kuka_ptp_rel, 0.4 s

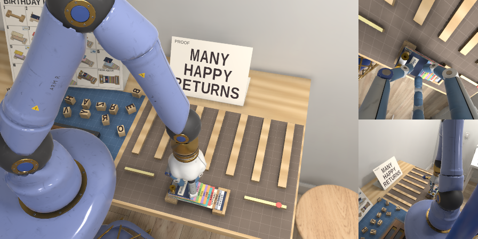R joints 34 29 -11 135 18 17 9, 288 -221 65, -1 0 -100, 35 -94 0, 24, tips 0 -20 147, 17 10 146, -17 10 146. Torso joints 579. Base. Camera -47 -514 896, 46 42 -78, 60 -80 -7

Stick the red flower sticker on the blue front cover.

PTP_REL {A1 -0.51, A2 -0.64, A3 -0.50, A4 -0.04, A5 -0.33, A6 0.71, A7 0.39}
GRIP(23.7)
